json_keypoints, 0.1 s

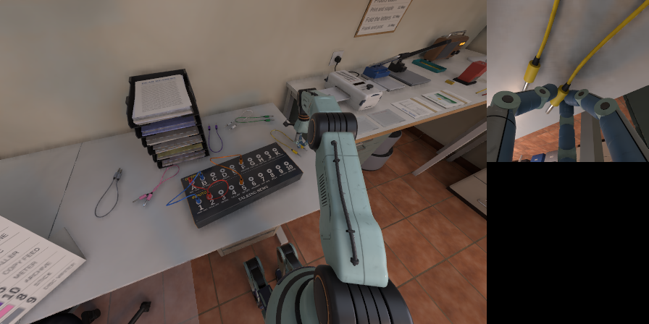R 530 -327 762, -23 -8 -97, 32 -95 0, 6, tips 0 -22 146, 4 2 146, -7 2 148. Base. Camera 53 184 1393, 58 -21 -79, -34 -94 0
{"arm": {"points": [558.3, -317.6, 878.0, 526.3, -314.5, 761.7, 534.6, -339.1, 761.6], "thumb": [0.0, -22.2, 146.2], "index": [3.5, 1.7, 146.0], "middle": [-6.6, 2.0, 148.1]}, "base": [0.0, 0.0, 0.000]}

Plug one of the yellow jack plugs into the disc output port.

{"arm": {"points": [558.4, -317.6, 892.0, 525.7, -312.7, 775.7, 535.2, -340.9, 775.6], "thumb": [0.0, -11.1, 141.1], "index": [-11.5, -6.3, 136.0], "middle": [12.4, -7.1, 135.0]}, "base": [0.0, 0.1, 0.000]}
